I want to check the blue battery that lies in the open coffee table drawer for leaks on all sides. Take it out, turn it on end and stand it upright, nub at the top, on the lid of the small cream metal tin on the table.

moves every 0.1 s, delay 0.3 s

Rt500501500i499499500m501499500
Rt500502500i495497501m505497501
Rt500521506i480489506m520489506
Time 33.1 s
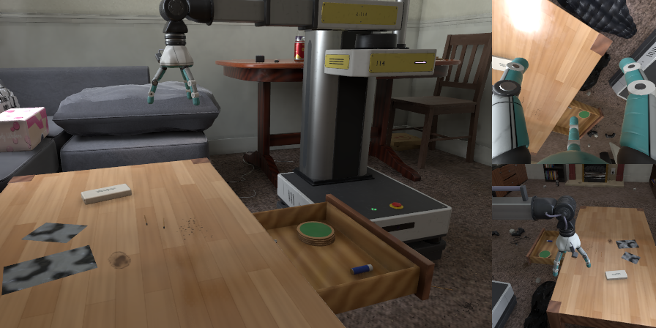C517 R453528520500600500596500527142t500418647i571541647m429541647e476466531

Rt500529507i480489505m520489505
Rt500529506i480489504m520489504
Rt500533500i480488501m520488501
Rt500536495i480488500m520488500
Rt500536490i481488498m519488498
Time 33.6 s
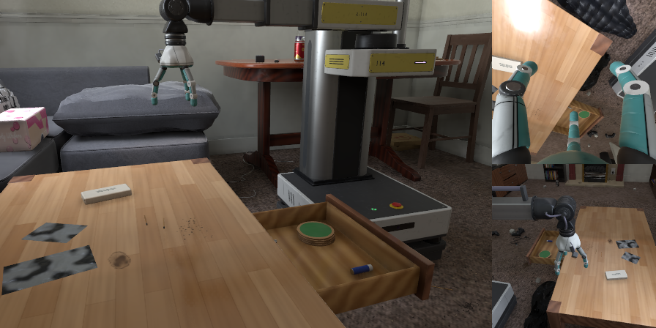C517 R453528520500600500596500527113t500436652i556532651m444532651e476466531

Rt500533485i483490497m517490497
Rt500531481i487493496m513493496
Rt500527477i491495496m509495496
Rt500522477i495497497m505497497
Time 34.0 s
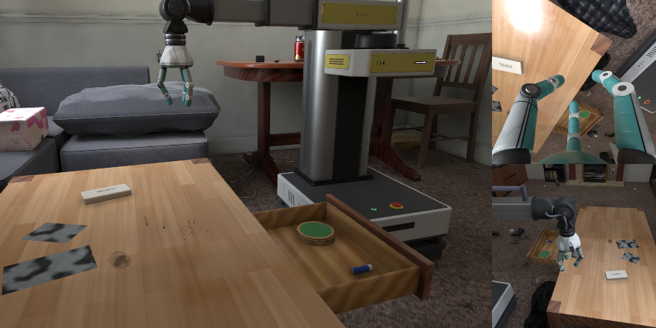C517 R453528520500600500596500527056t500474651i535520652m465520652e476466530

Rt500518479
Rt500512480
R503500494
R507500484501500502500
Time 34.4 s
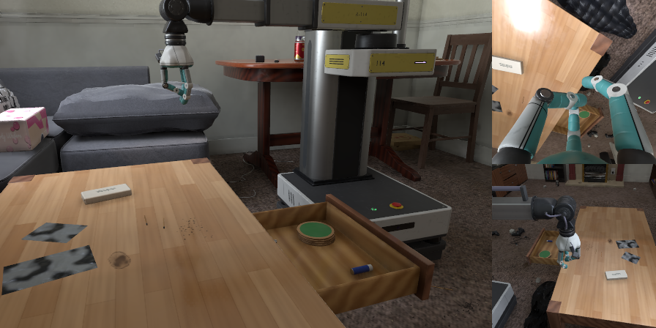C517 R453528520500600500596500527025t500516623i519511647m481511647e476466530

R515500470503500504500t500500496
R523499457504500505500
R528499449503500506500
R530499448502500507500
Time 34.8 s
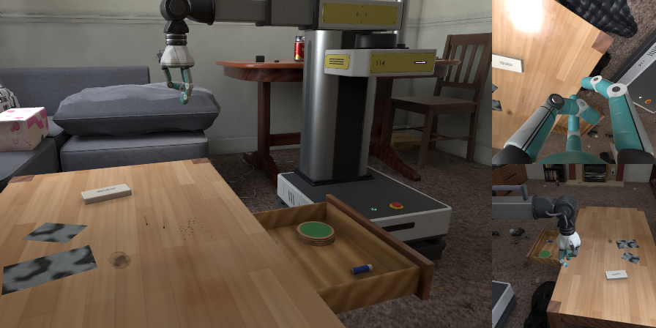C517 R454528518500600501596500527032t500528604i519511647m481511647e478466527

R533498449502500507500t500500501
R534498450502500507500
R536497451501500507500
R538497452500500507500
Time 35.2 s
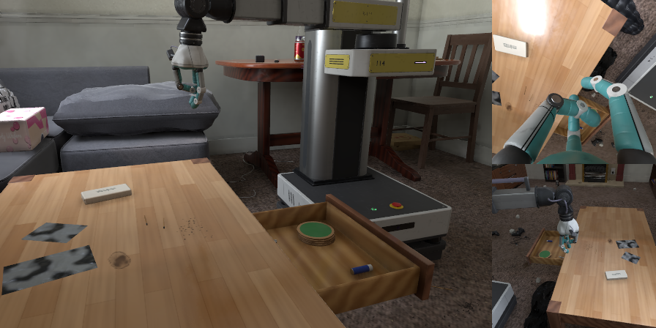C517 R466527496490599506596508527031t500528601i519511647m481511647e492466507

R539497454499499508500
R540496456499499508500
R543496458498499507500
R544496458497499507500
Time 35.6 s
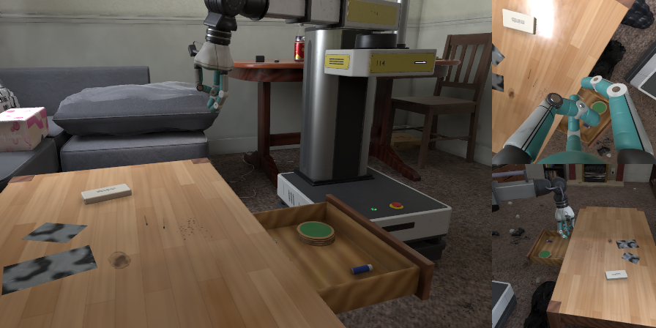C517 R481526475479597508595518527031t500528602i519511647m481511647e511466487

R545495460497499507500
R546495462497498507500
R548495464496498507500
R549495466495498507500
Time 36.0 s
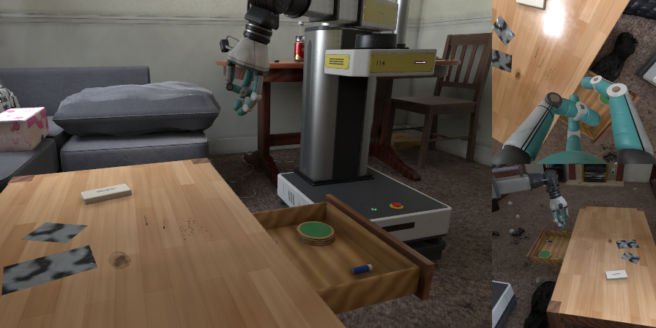C517 R499524456468595506591529528031t500528602i519511647m481511647e533466473

R550494467495498506500
R551494469495498506500
R552493471494498506500
R553494473493497505500
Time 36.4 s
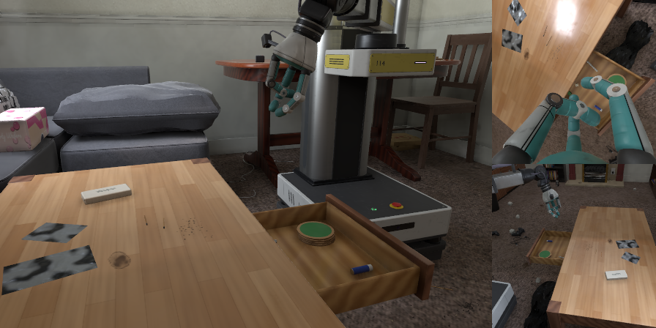C517 R517522441459591501587539528031t500528602i519511647m481511647e556466462

R550493476493497504500
R546494479494497504500
R538495484495498503500
R527497490496498502500
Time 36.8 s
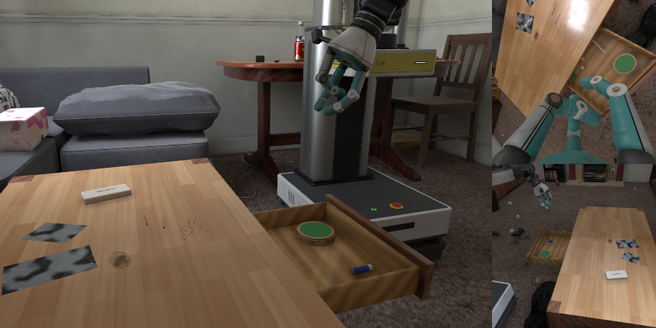C517 R542519426449586491581551527031t500528602i519511647m481511647e580466456

R514498495
R505499498
hold
hold
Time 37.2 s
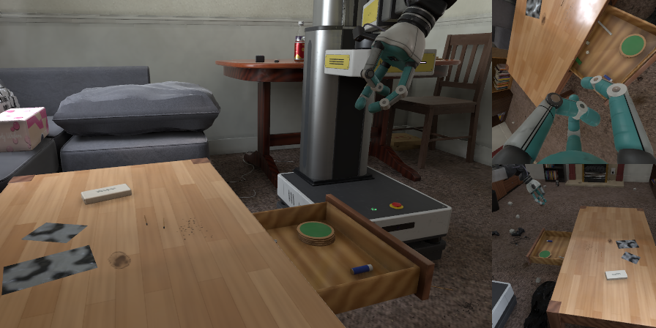C517 R558517418445582483578557526031t500528602i519511647m481511647e596466454

hold
R500501500
R500503500e500503500
R500508500e500508500
R500512500e501513500
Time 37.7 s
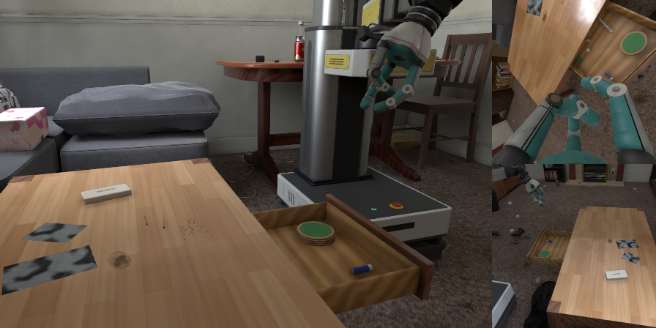C517 R560517418445582482578558526031t500528602i519511647m481511647e597466454

R500516500e500516500
R500519500e500519500
R500523500e499521500
R500526500e498522499
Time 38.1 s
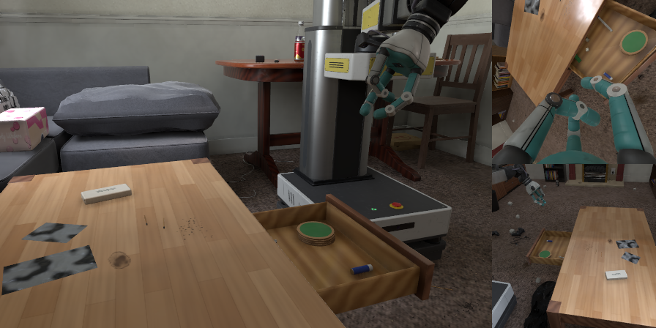C517 R560521418445582482578557526031t500528602i519511647m481511647e597469454

R500528500e497522499
R500526500e498522499
R500526500e499522500
R500526500e499522500
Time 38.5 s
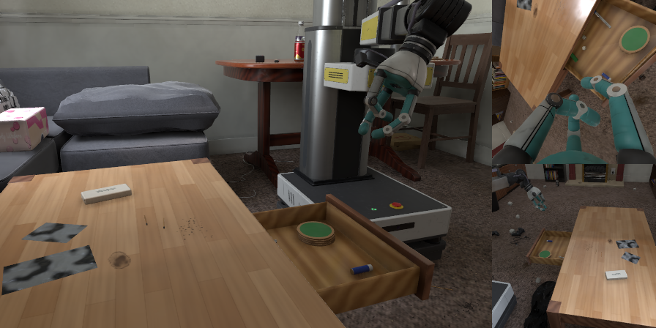C517 R560530418446583482578556526031t500528602i519511647m481511647e596478454

R500526500e499522500
R500525500e500522500
R500525500e500522500
R500525500e500522500
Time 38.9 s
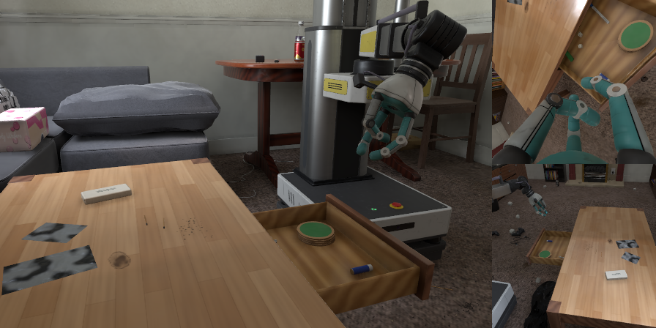C517 R560541418447583482579556526031t500528602i519511647m481511647e596488453

R500526500e500522500
R500526500e500522500
R500526500e500522500
R500526500e500522500
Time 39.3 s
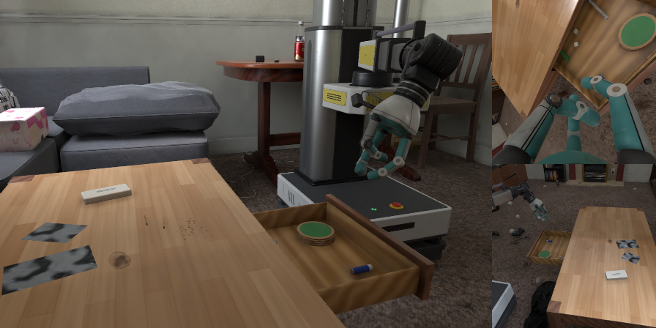C517 R560549418447583482578556526031t500528602i519511647m481511647e596498453

R500526500e500522500
R500526500e500522500
R500526500e500522500
R500525500e500522500
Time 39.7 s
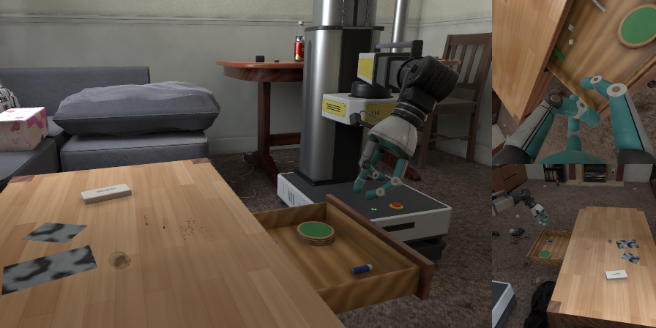C517 R560561418447583482579556526031t500528602i519511647m481511647e596508453

R500526500e500522500
R500525500e500522500
R500526500e500522500
R500526500e500522500
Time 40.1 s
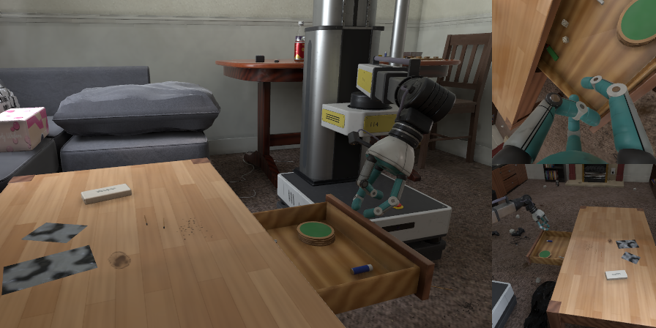C517 R560571418447583482579556526031t500528602i519511647m481511647e596518453

R500526500e499522500
R500526500e500522500
R500526500e500522500
R500526500e500522500
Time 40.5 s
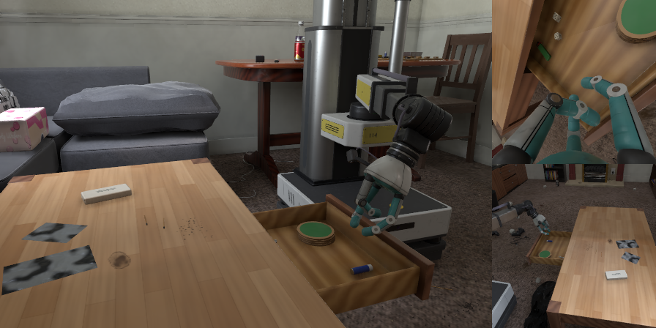C517 R560581418447583482579556526031t500528602i519511647m481511647e596528453

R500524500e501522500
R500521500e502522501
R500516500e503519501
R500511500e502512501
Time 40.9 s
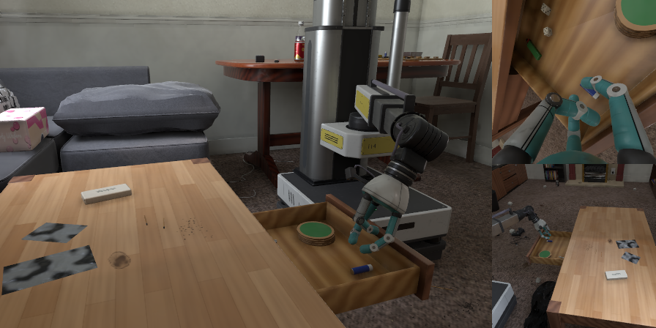C517 R560591418447583482579556526031t500528602i519511647m481511647e596538453

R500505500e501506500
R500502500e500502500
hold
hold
